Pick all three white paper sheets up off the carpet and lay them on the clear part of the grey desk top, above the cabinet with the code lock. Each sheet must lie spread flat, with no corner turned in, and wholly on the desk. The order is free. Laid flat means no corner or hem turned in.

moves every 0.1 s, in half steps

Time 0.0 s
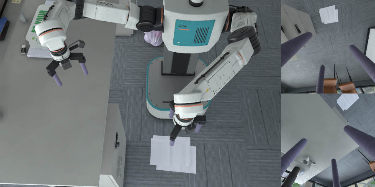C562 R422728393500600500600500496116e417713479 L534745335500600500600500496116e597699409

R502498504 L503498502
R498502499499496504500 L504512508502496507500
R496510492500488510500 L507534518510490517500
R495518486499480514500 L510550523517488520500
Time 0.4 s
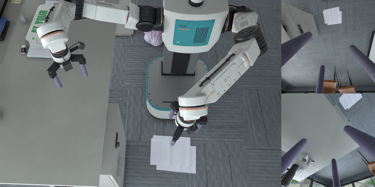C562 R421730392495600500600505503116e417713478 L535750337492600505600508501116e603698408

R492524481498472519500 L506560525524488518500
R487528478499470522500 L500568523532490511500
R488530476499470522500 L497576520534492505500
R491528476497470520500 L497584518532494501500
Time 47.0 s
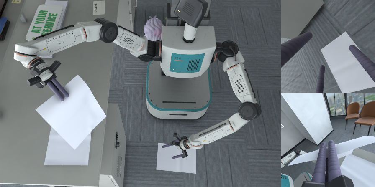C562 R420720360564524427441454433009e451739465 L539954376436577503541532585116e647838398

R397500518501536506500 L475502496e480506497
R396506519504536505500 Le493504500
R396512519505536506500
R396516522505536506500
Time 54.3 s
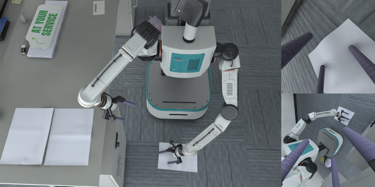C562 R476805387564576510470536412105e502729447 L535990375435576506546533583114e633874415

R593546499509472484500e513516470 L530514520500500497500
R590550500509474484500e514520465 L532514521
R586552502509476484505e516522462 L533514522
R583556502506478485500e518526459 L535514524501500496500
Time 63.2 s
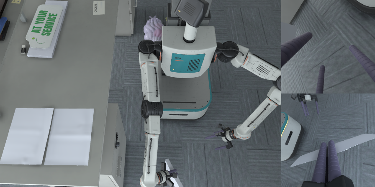C562 R546906326568566532562470428009e508826397 L616946389435576502541532585116e704831443

R505388506517500488500
R509386512519500484500
R508386516520498483500
R507388520522496484500
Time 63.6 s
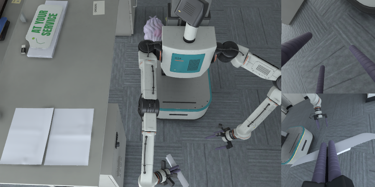C562 R548881328575553540559474424009e504817396 L616946389435576502541532585116e704831443

R508386523522498484500
R502388524522498484500e490460500
R498386523519500484500e486454502 Le499506502
R493390522516502485500e478442503
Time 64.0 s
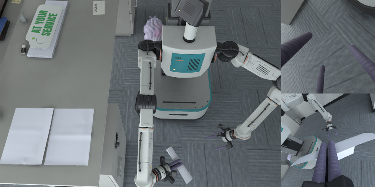C562 R548859331579540547557478421009e501806396 L616946389435576502541532585116e704831443

R487390520516504485500e470438510
R481386518514506485500e467434510 L500496500498500499500
R482416514508504489500
R491462508
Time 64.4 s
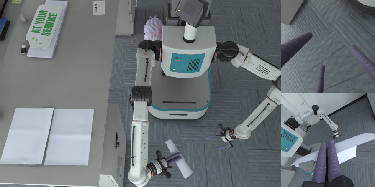C562 R544836335584527547552480417009e495790399 L616946390436577502541532585116e704831443

hold
L500498500
hold
R499498504
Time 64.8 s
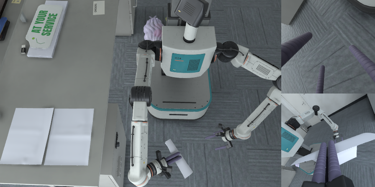C562 R544836335584526547552481417009e494790399 L616946389436577502541532585116e704831443

hold
hold
hold
hold
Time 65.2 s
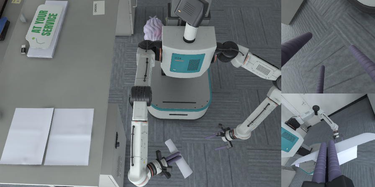C562 R544836335584526547552481417009e494790399 L616947389436577502541532585116e704831443

hold
hold
hold
hold
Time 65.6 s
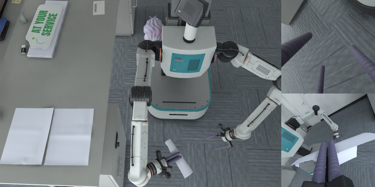C562 R544836335584526547552481417009e494790399 L616946389436577502541532585116e704831443

hold
hold
R485454506502506494500
R469408512506512489500
R459392514504514488500e462428531
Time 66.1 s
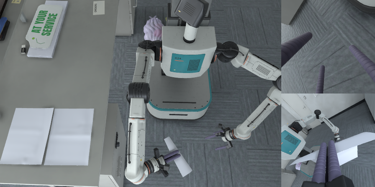C562 R542830335587523544549480415009e490782402 L616947389436577502541532585116e704831443

R458398513502514487500e465436534
R454400511500516487500e461438538
R450402510497520488500e461436543
R447406511496522489500e464438548
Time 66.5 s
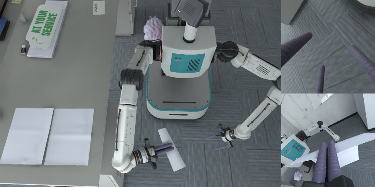C562 R533807338593515533536477409009e483765412 L616947389436577502541532585116e704831443

R443408510493522490500e467444548
R440410507492524491500e470446550
R437412508490526493500e473448552
R434416508488526493500e479452554
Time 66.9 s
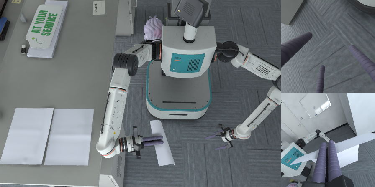C562 R520787339599509514516470406009e476751424 L616946389436577502541532585116e704831443

R431418506486528495500e483456552
R429418505485530496500e488458553
R426420505484530498500e492462554
R425424504486532499500e497464550
